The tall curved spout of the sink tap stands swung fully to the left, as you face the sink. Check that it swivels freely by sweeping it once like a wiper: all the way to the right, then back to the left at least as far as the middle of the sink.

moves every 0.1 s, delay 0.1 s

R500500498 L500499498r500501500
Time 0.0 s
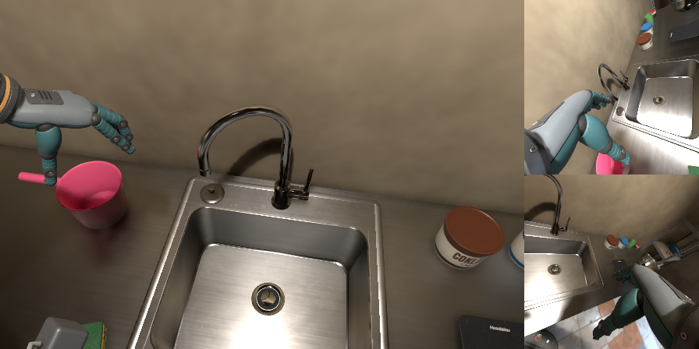C551 R495606259500600500581500559096t515488623i521606624m504606625r487607622l472604602e509572187 L435602337500600500419500441096t515512623i521394624m504394625r487393622l472396602e376597293

L503502500503502500500t500494501i500506501m500506500r500506500l500504502
L507507503507505501500t500489501i500511501m500512500r500512500l500509504
L510511505510508502500t500489501i500512501m500512500r500512500
L513514506513509502500t500488500i500512500m500512500r500512500
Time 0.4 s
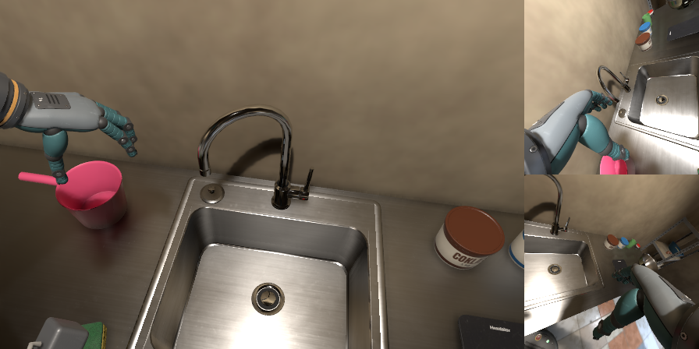C551 R495606259500600500581500559096t515488623i521606624m504606625r487607622l472604602e509572187 L437604339499600507416503445087t515504624i521403626m504402625r487402622l472402605e376598294

L515516507514510502500t500488500i500511500m500512500r500512500l501505503
L516516507514511502500t500488500i500511500m500512500r500512500l501509503
L516516506514511502500t500497500i500500499m500501500r500506500l501509503
L515516506514510502500t500489500i500505500m500502500r500505500l500510501
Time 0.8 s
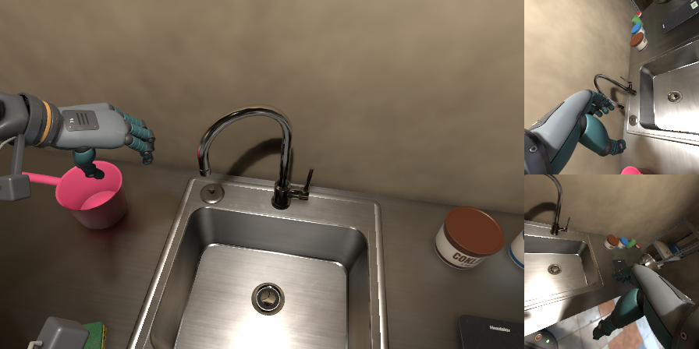C551 R495606259500600500581500559096t515488623i521606624m504606625r487607622l472604602e509572187 L444612344499596528408510461059t515490624i521417626m504416625r488417622l473410609e375605298

L515517506514510502500t500499500i500503500m500503500l500503500
L515517506514510503500t500496500i500505500l500504500
L515517507514510503500t500498500m500501500e504525510
L516516507514511502500t501484498i500508499m500503499e501515504
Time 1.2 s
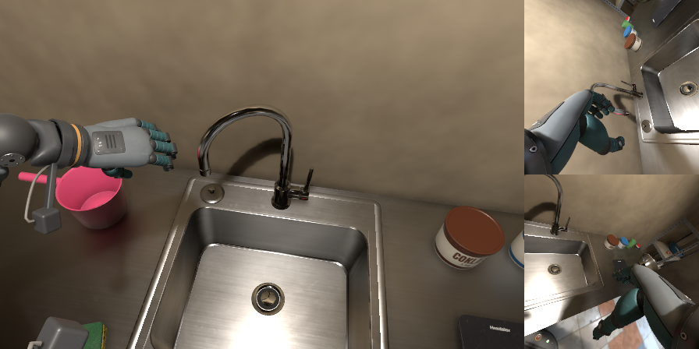C551 R495606259500600500581500559096t515488623i521606624m504606625r487607622l472604602e509572187 L451619348501588548403513478052t515486624i521420625m504419625r488420622l473417609e377616303

L516515506514511502500t500501500i500501500m500501500e495505497
L513516507514510502500t500503500m500502500e491497492
L512516508514510502500e493496493
L512516509513510502500e497496496
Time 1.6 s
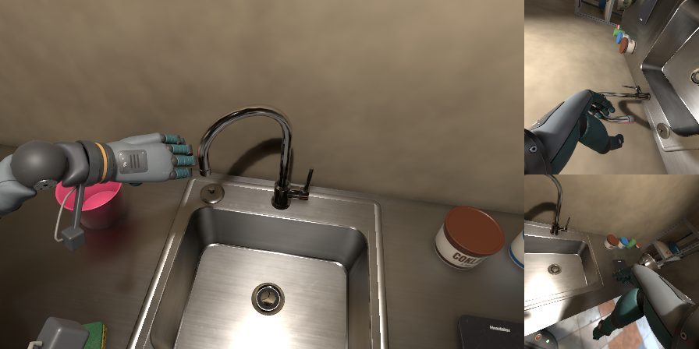C551 R495606259500600500581500559096t515488623i521606624m504606625r487607622l472604602e509572187 L458626353507576565401512497048t515484624i521422625m504420625r488420622l473418609e375619302

L512516511513511502500
L510515511514511502500
L509514512514510502500
L508513513514510502500
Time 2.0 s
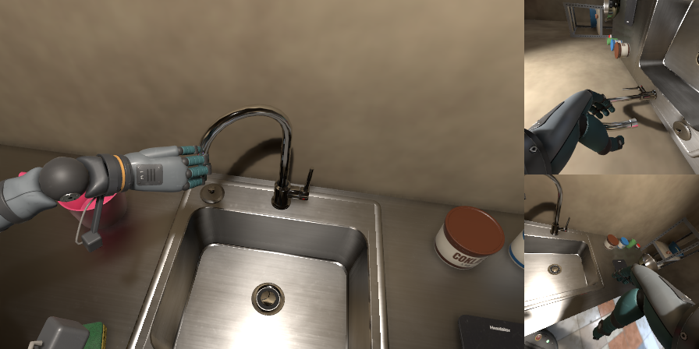C551 R495606259500600500581500559096t515488623i521606624m504606625r487607622l472604602e509572187 L463633359517561577401507516049t515485624i521421625m504421625r488420622l473418609e373618301

L506511512513509502500
L504509510510508502500
L503506506506505501500
L501502502
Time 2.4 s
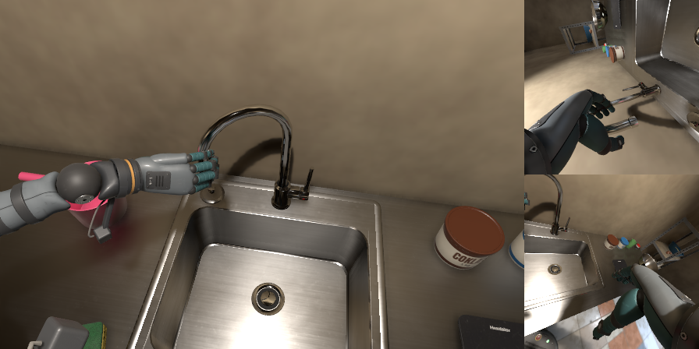C551 R495606259500600500581500559096t515488623i521606624m504606625r487607622l472604602e509572187 L466637365526548584404501529049t515485624i521421625m504421625r488420622l473418609e374618301

L500499499501500500500
hold
hold
L501502502t500494500i500506500m500506500r500506500l500505500
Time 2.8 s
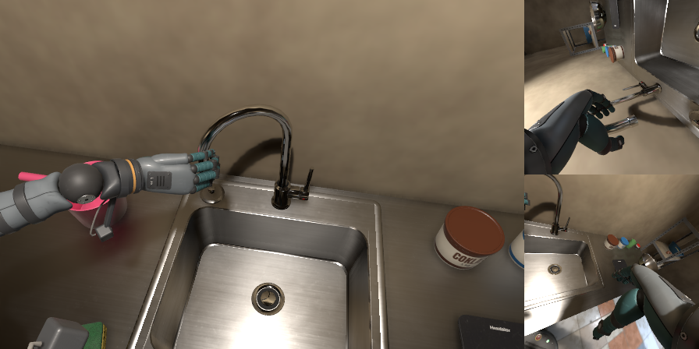C551 R495606259500600500581500559096t515488623i521606624m504606625r487607622l472604602e509572187 L467637365526547585404500529049t515485624i521421625m504421625r488420622l473418609e374619301

L504506510t500488500i500512500m500512500r500512500l500511500
L506509516m500512500r500512500l500511500
L506509517t500496500i500502500m500501500r500506500l500506500
L506508514t501486497i500507499m500503499r500504500l500504500
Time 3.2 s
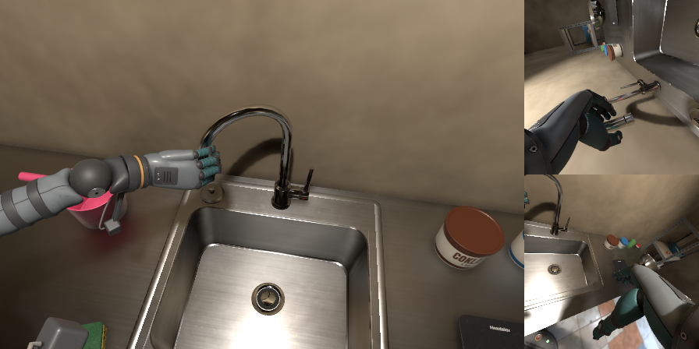C551 R495606259500600500581500559096t515488623i521606624m504606625r487607622l472604602e509572187 L469640371526547584404500529028t515475624i521432625m504432625r488431622l473429609e377622304

L506507511t500498500i500502500m500503500l500499500
L509505502t500492498i500505499m500504499l500501500
L513503489502499500500t501483494i500510497m500507498r500502500l500501500
L518501476503498500500t502476491i499513496m500508498r500506500
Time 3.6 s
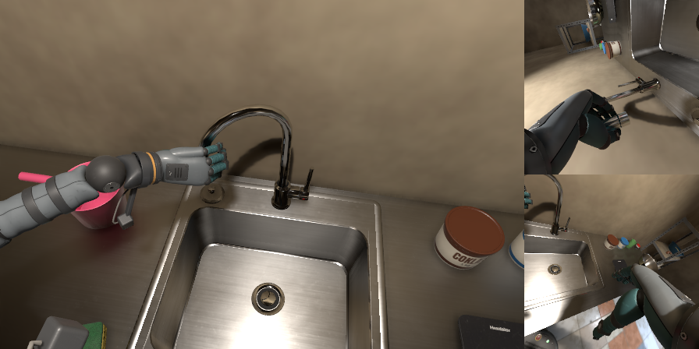C551 R495606259500600500581500559096t515488623i521606624m504606625r487607622l472604602e509572187 L472643375526547585404500529019t515469623i521436625m504434625r488434622l473430609e381626308

L522499467504497499500t502484495i499509498m500505499
L528498463504497499500t499518506i500491503m500496502r500498500
L532499463505497499500t498525507
L536499467505496498500t498526506
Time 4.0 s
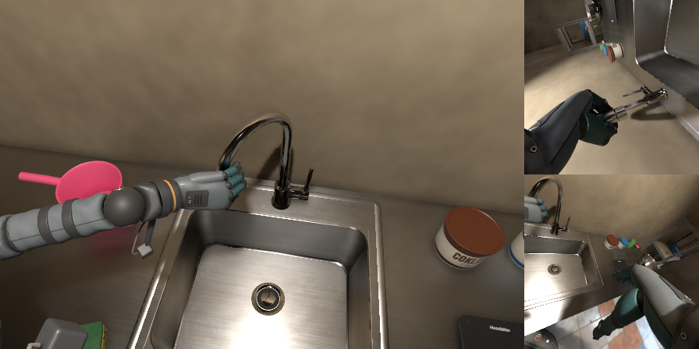C551 R495606259500600500581500559096t515488623i521606624m504606625r487607622l472604602e509572187 L483643361523541588403499525009t516462622i520440624m504437624r488437622l473431609e384629310

L540498471505496498500t499516502
L543497476505496498500e554530513
L545498481506497499500t501501500e557524508
L547499486506497499500t501496499e559520503
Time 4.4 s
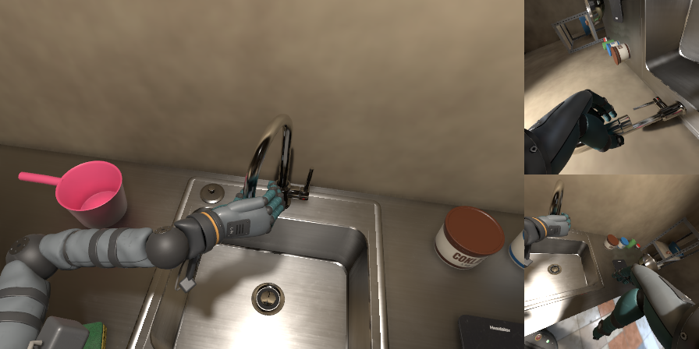C551 R495606259500600500581500559096t515488623i521606624m504606625r487607622l472604602e509572187 L501643350518534592402500519036t514485626i521434625m504434625r488434622l473431609e403642316

L549499491505497499500t501493499
L549499497505497499500t500492499
L548499502505497499500t500492499
L547499508505497500500t500492499
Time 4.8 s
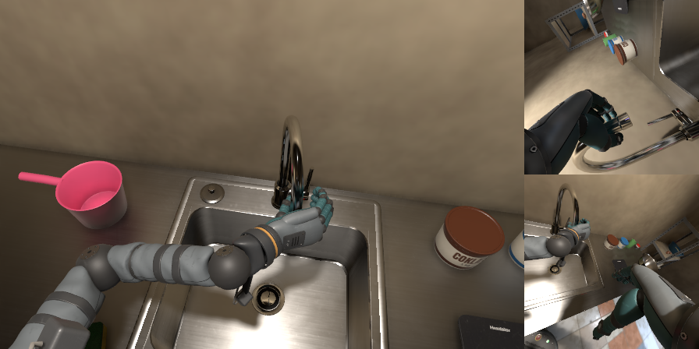C551 R495606259500600500581500559096t515488623i521606624m504606625r487607622l472604602e509572187 L523642348513527595401500514029t515478625i521434625m504434625r488434622l473431609e429649316

L546499514506497500500t500493499
L543499519506497499500t500494499
L539499524505497499500
L532500524504498499500
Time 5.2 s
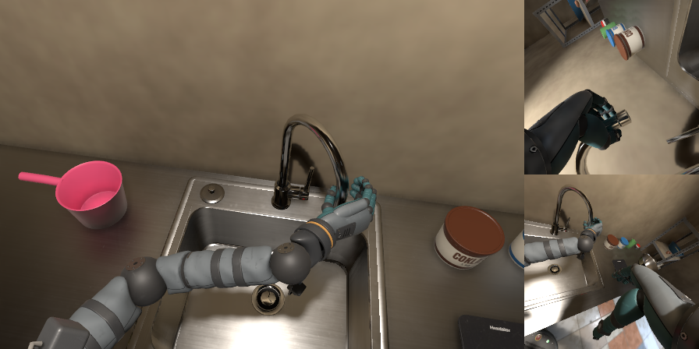C551 R495606259500600500581500559096t515488623i521606624m504606625r487607622l472604602e509572187 L543642355507519598400500508023t515472624i521434625m504434625r488433622l473431609e449648309

L523500520504499499500
L513500513
L505500505t500499500
L500499500
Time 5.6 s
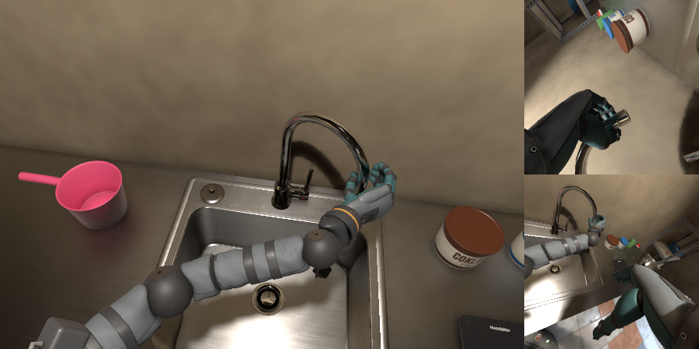C551 R495606259500600500581500559096t515488623i521606624m504606625r487607622l472604602e509572187 L552642363505514599400500505022t515471624i521434625m504434625r488433622l473431609e461643303

hold
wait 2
Lt500500501
L498499497
hold
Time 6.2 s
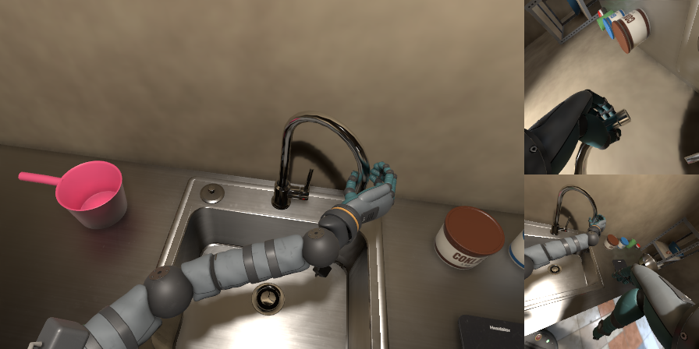C551 R495606259500600500581500559096t515488623i521606624m504606625r487607622l472604602e509572187 L552641363506515599400500506022t515471624i521434625m504434625r488433622l473431609e461643303

hold
Lt500500499
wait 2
L500499499t500501500
L502499501
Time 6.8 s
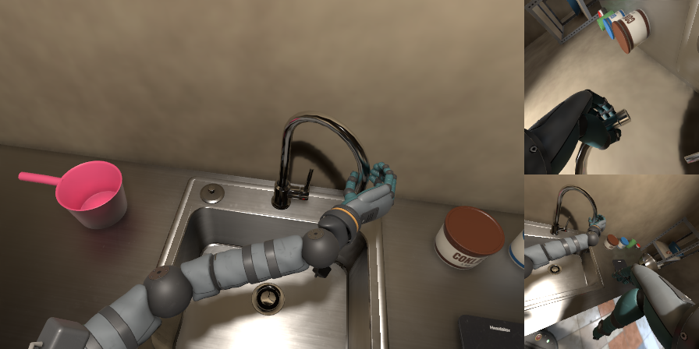C551 R495606259500600500581500559096t515488623i521606624m504606625r487607622l472604602e509572187 L552642363506515599400500506023t515472624i521434625m504434625r488433622l473431609e461643303

L503499502
L503498502
L503499502
L503499502t500499500
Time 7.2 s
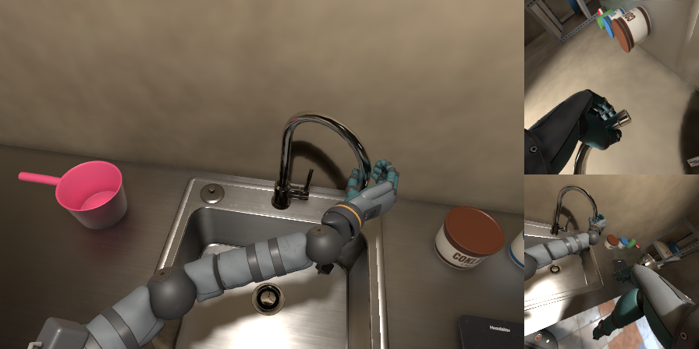C551 R495606259500600500581500559096t515488623i521606624m504606625r487607622l472604602e509572187 L553641365506515599400500506024t515473624i521434625m504434625r488433622l473431609e463642302

L503499502
L504499501t500498500
L504499501t500497500
L505499501t500495499
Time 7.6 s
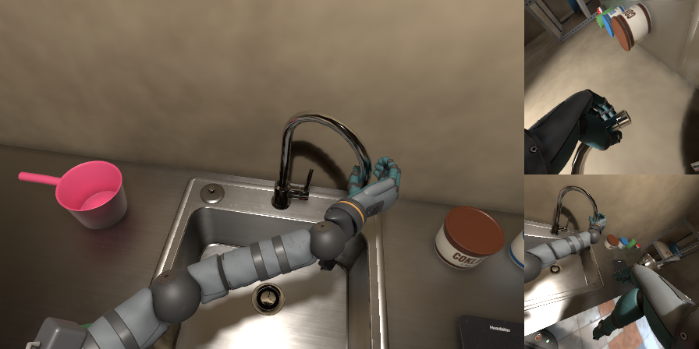C551 R495606259500600500581500559096t515488623i521606624m504606625r487607622l472604602e509572187 L555641367506515599400500506027t515476625i521434625m504434625r488433622l473431609e465640300

L506499501
L499499497t501493499
L499500494t501491499
hold
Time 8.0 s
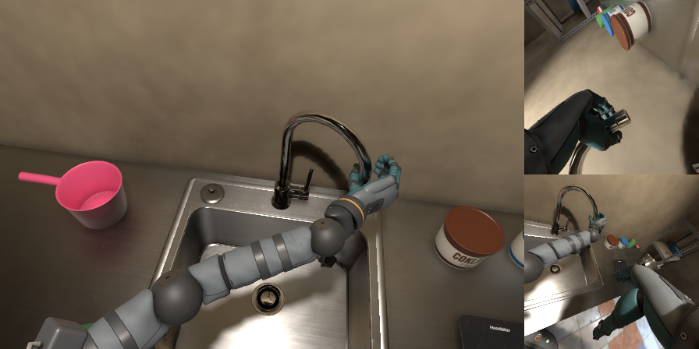C551 R495606259500600500581500559096t515488623i521606624m504606625r487607622l472604602e509572187 L555641368506514599400500506025t515474625i521434625m504434625r488433622l473431609e466639299

Lt501493499
L501499495
Lt501493499
L501499493
L494499487t501493499
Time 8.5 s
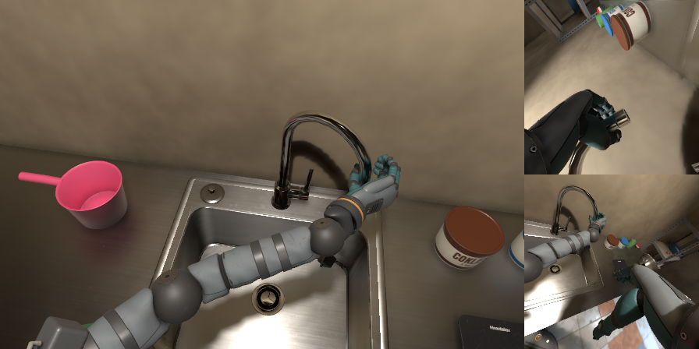C551 R495606259500600500581500559096t515488623i521606624m504606625r487607622l472604602e509572187 L555641368506515599400500506024t515473624i521434625m504434625r488433622l473431609e466639299

L484499480499500500500
L473499476498501500500
L465499474497501500500t501499500
L460499474497501501500t500504501
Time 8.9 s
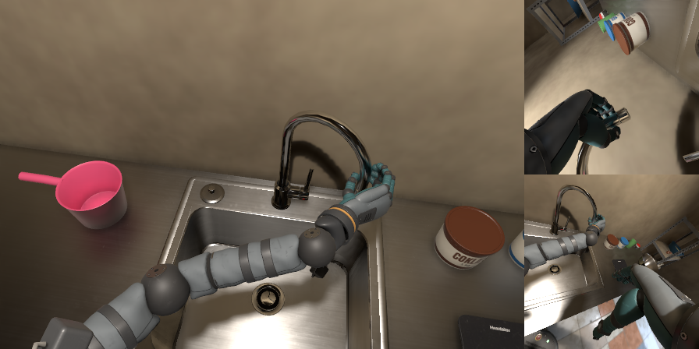C551 R496606259500600500581500559096t515488623i521606624m504606625r487607622l472604602e509572187 L549641361508516598400500508018t516467624i521434626m504434625r488433622l473431609e457645305

L456500475496502501500t499505501
L453501478495502501500i500502500
L452500482495502501500
L452500486495503501500t500501500i500502500l500501500e455497512
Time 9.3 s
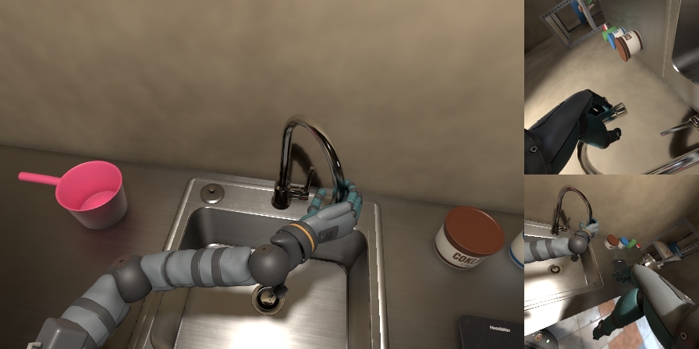C551 R495606259500600500581500559096t515488623i521606624m504606625r487607622l472604602e509572187 L531642351511522597401500512023t515471624i521433626m504434625r488433622l473431610e440651312

L451500491495503501500i500502499
L450501498495503501500
L450501503495503501500
L457500505495502501500
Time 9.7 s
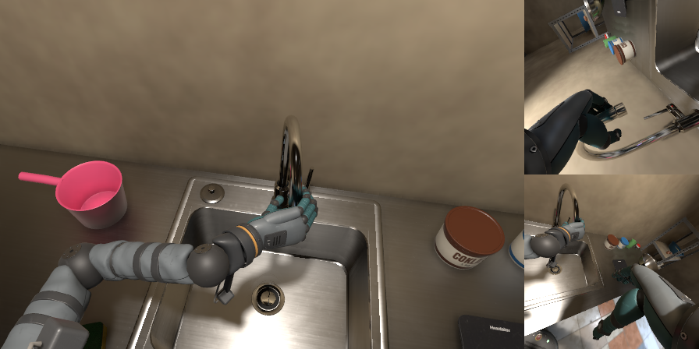C551 R495606259500600500581500559096t515488623i521606624m504606625r487607622l472604602e509572187 L510642347516529594401500517023t515472624i521435625m504434625r488433622l472431610e418649317

L467500506496502501500
L481500504i500499501l500501499
L493499501
hold
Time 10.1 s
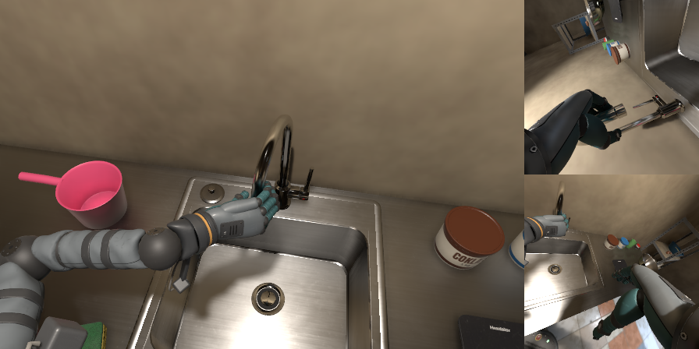C551 R495606259500600500581500559096t515488623i521606624m504606625r487607622l472604602e509572187 L496643350519534592402500520023t515472624i521435625m504434625r488433622l473432609e400642316

L500499498
Lt500501500l500499500
L498498493t500506500i500494500m500494500r500494500l500493501
L497495487t500512500i500488500m500488500r500490500l500488501
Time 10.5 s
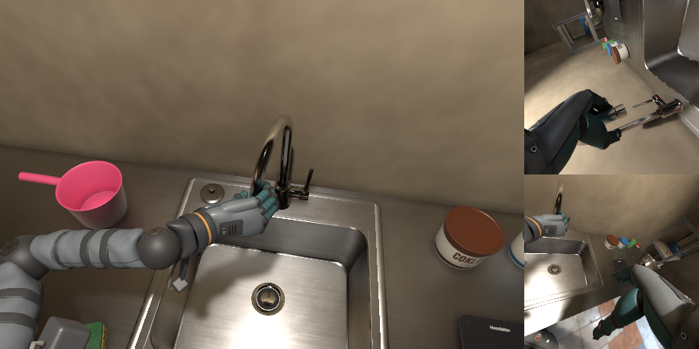C551 R495606259500600500581500559096t515488623i521606624m504606625r487607622l472604602e509572187 L496642350519534592402500520023t515472624i521434626m504434625r488433622l473432609e400642316

L495491477t500516500i500484500m500485500r500489500l500487500
L493487467t500518500i500482500m500484500r500487500l500486500
L493486462t500518500i500482500m500482500r500484501l500486498
L493486461t500519500i500484500m500481500r500483500l500486496
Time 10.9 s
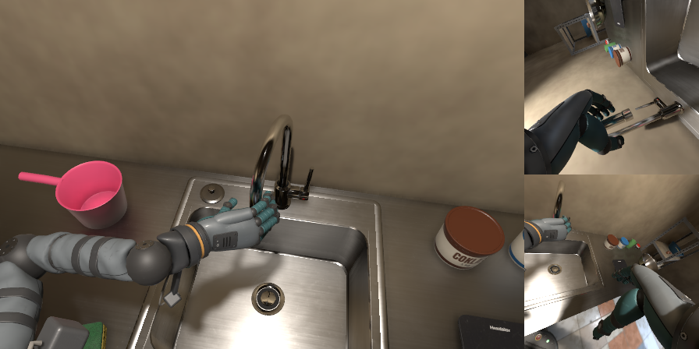C551 R495606259500600500581500559096t515488623i521606624m504606625r487607622l472604602e509572187 L493639341519534592402500520055t515488625i521418626m504419625r487421622l472417610e400641316

L493487465t500517499i500487499m500481500r500478499l500485494
L494489472t500513498i500491499m500487500r500484499l499488494
L497493483i500492498r500489499
L499497493
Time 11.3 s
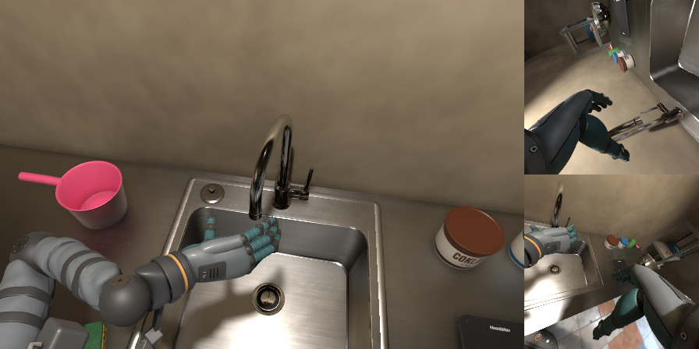C551 R495606259500600500581500559096t515488623i521606624m504606625r487607622l472604602e509572187 L491634328519534592402500520094t515508624i521401626m504398626r487400622l472400605e406641317

hold
Ll500499500
hold
hold
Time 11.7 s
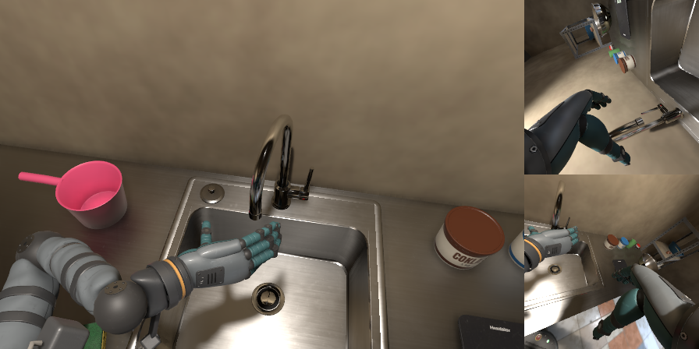C551 R495606259500600500581500559096t515488623i521606624m504606625r487607622l472604602e509572187 L490633325519534592402500520096t515512623i521394624m504394626r487393621l472396602e407641317

hold
L501500498
hold
hold
